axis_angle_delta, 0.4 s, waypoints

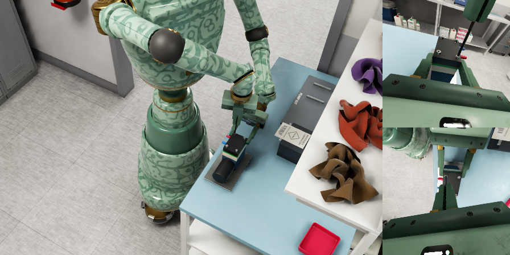R 414 1 195, -1 0 -100, 73 69 -1, 3. L 425 18 103, 42 -87 -26, -90 -43 0, 56. Base. Camera 1093 -662 1296, -52 36 -77, 56 83 1

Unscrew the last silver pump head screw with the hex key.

right position: 0.0 0.0 -0.5; rotation: 0.01 -0.08 -1.00 0.2; gripper: 0.0
left position: 0.0 0.0 0.0; rotation: -0.62 -0.52 0.59 0.3; gripper: 4.6
base: 0.0 0.0 0.0
